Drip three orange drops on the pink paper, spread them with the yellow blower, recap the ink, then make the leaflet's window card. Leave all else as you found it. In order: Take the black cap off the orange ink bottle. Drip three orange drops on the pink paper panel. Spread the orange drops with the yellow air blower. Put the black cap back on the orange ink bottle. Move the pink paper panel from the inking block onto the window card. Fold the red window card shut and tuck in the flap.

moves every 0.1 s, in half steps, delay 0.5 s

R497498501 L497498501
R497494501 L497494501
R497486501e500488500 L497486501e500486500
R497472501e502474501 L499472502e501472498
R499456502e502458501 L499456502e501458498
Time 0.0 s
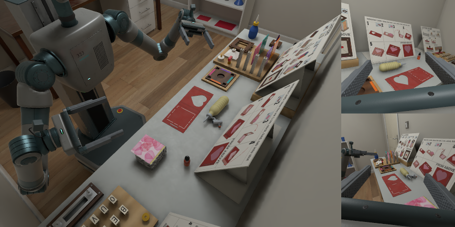C551 R450636359585507552549524416128e355707331 L535647475522507403408468477128e477713559

R499442502e503446495 L497442501e504446500
R499434502e503436490 L498432499e510438503
R498436499e504440493 L498436499e507440504
R497442501e502444496 L497442501e504444502
R497446501e503448499 L497446501e500448500
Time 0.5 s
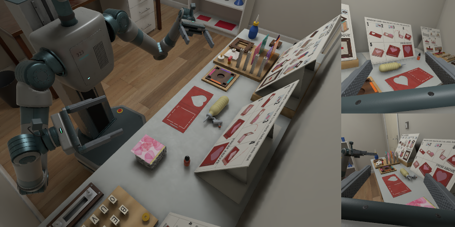C551 R450634359585507552549524416128e355705331 L535645475522507403408468477128e478711559

R497448501e501450503 L497448501e499450497
R497448501e501450503 L499448502e499448497
R497448501e499448502 L499448502e499448497
R497444501e501446498 L499444502e500446500
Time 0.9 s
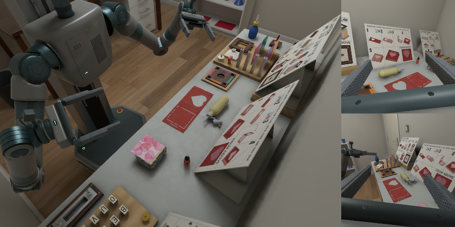C551 R450624359585507552549524416128e356695330 L535635475522507403408468477128e479701560

R497444501e500446500 L497444501e500446500
R499442502e503446499 L497442501e501446498
R500444500e502446501 L497444501e501446498
R498446499e502448501 L497446501e499446497
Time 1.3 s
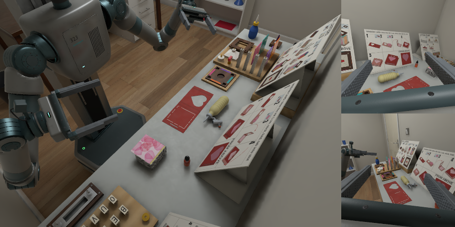C551 R450615359585507552549524416128e356686330 L535626475522507403408468477128e479692560

R497452501e499452506 L497452501e495450497
R497462501e496462512 L497462501e491458496
Re497476510 L497476501e493474496
hold
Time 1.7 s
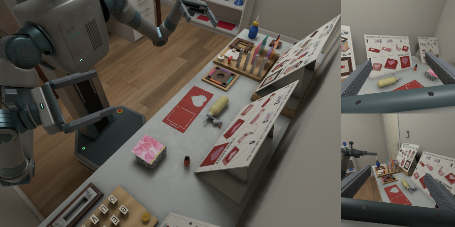C551 R450606359585507552549524416128e356677329 L535617475522507403408468477128e479683560

hold
hold
R497496501 B499499497
B496497485
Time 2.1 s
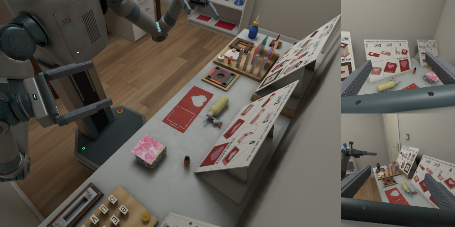C551 R450598359585507552549524416128e356669330 L535609475522507403408468477128e478675560

B492495470
B490494463
B492494470
B497497485
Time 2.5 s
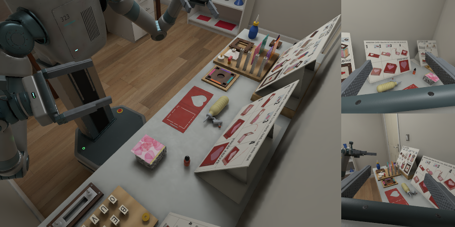C551 R450597359585507552549524416128e355668331 L535608475522507403408468477128e477674559

hold
hold
L503500504
hold
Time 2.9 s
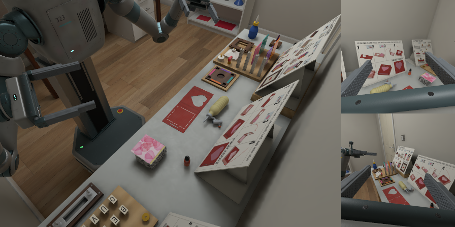C551 R441597356588508547544524413128e342667333 L533608466516507402407468482128e481674552

hold
hold
hold
L499498502
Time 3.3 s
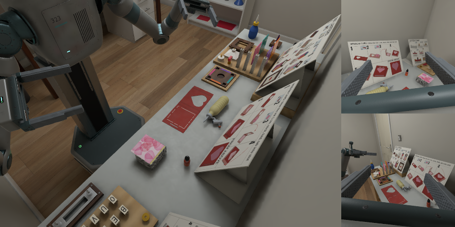C551 R435597353590508543540524412128e337667334 L531608459512507401406468486128e482673549

hold
hold
L497498501
L498498499
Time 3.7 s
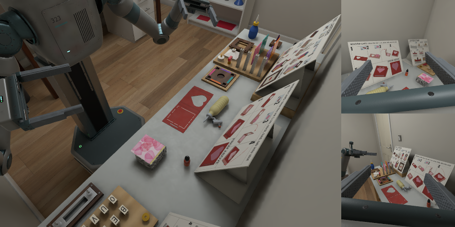C551 R435597353590507543540524412128e337667334 L531608459512507401406468486128e482673549

L496494494498502499500
L494490486496504500500
L492484476491506500500e508500488
L490480466488508501500e511500487
L487474458487512500500e513500482
L484470452484514501500e519500476
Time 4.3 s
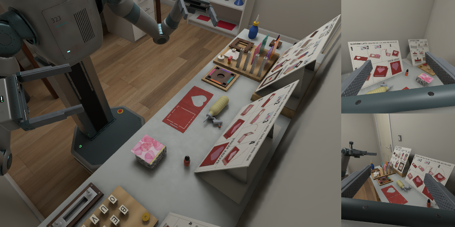C551 R435597353590507543540524412128e337667334 L531608459512507401406468486128e482673549

L481464444481516502500e521500472
L479462438479516503500e522500469
L476456432476516504500e523500462
L474452427473518504500e525500459
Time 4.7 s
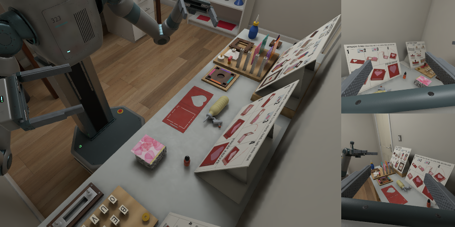C551 R435597353590507543540524412128e337667334 L530606456509503400406468490128e483674547

L472450421473518504500e529496456
L472450417472518506500e530494453
L469448415472518511500e531494451
L468448412473518513500e533492447
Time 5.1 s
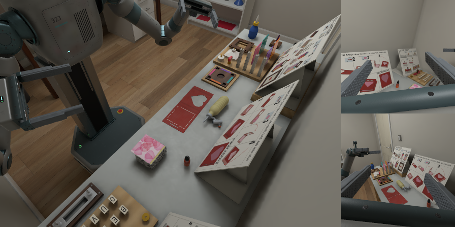C551 R435597353590507543540524412128e337667334 L528601446500493400406466502128e487673543

L470450409473518513500e536488446
L469454406474516516500e535486444
L470460403478514518500e535484444
L470466400480514521500e536482442
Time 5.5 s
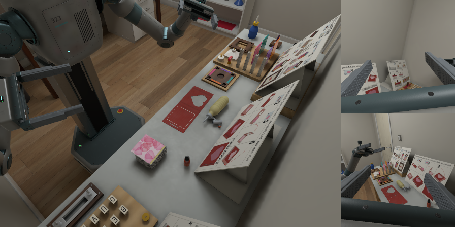C551 R435597353590507543540524412128e337667334 L524593433490478403408465517128e491673536

L470474395484512523500e536478442
L471484392487508522500e536476442
L472494390491506522500e536474442
L471506387496504522500e535470444
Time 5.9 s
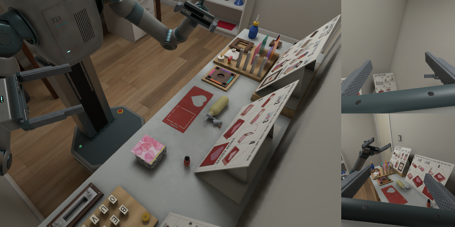C551 R435597353590507543540524412128e337667334 L519584417482462409413462533128e497671528

L471518387502502523500e534468445
L471530387506498523500e533464447
L471544387510496521500e534462450
L472556390513494518500e534460450
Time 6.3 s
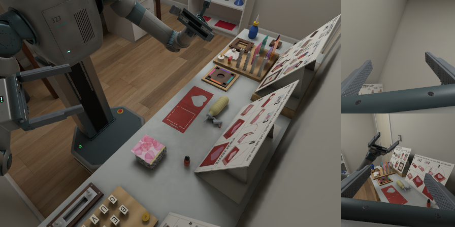C551 R435597353590507543540524412128e337667334 L514580400481451415421456543128e503667518

L475570394517492515500e532458453
L476578401521488513500e531458455
L479586411522486509500e529454459
L482594420526486506500e529454461
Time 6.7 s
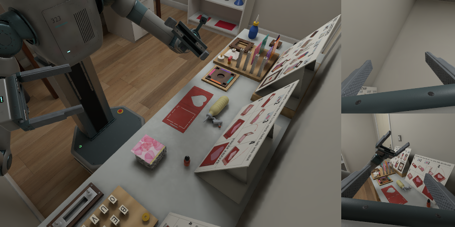C551 R435597353590507543540524412128e337667334 L510582380486447416429446545128e509663508

L487600428527484504500e527454464
L490604439528484503500e526456466
L494604450528484498500e525456468
L500602460527482496500e521458470
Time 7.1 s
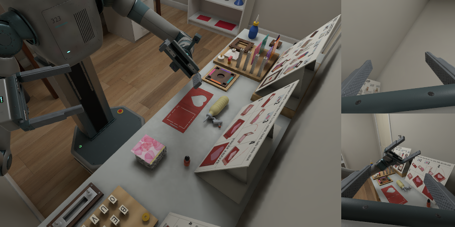C551 R435597353590507543540524412128e337667334 L505592362495453412433436538128e513657499

L504596469527482496500e521458472
L509592478526484493500e517462475
L512586486524484492500e516464477
L513578491522486491500e514468480
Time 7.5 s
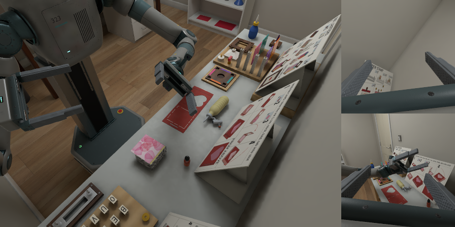C551 R435597353590507543540524412128e337667334 L503609348504466406432430522128e517651493

L513568496520486492500e512470481
L513560500517488493500e511472483
L514550503514490494500e507478486
L512540504512492495500e505484489
